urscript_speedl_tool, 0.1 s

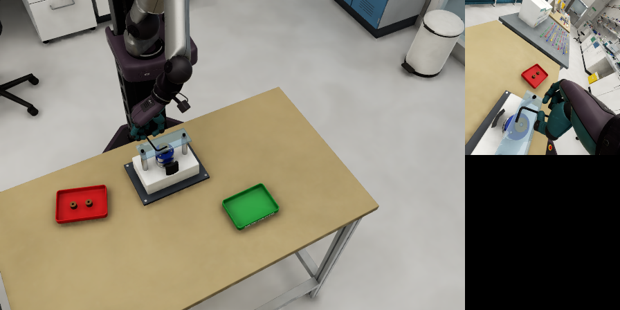R -189 1073 852, 3 100 -5, -90 0 -44, 8, tips 18 30 106, 18 63 107, 6 44 74, -10 40 66, -22 39 59. Base. Camera 1255, 4 80 60, 100 -5 0

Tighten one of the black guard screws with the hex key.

speedl(in_tool([0.000, 0.000, 0.000, 0.00, 0.00, 0.00]), a=5)
rq_move(234)
set_thumb([0.000, 0.000, 0.000])
set_index([0.000, 0.000, 0.000])
set_middle([0.000, 0.000, 0.000])
set_ring([0.000, 0.000, 0.000])
set_little([0.000, 0.000, 0.000])
set_base([0.000, 0.000, 0.00])
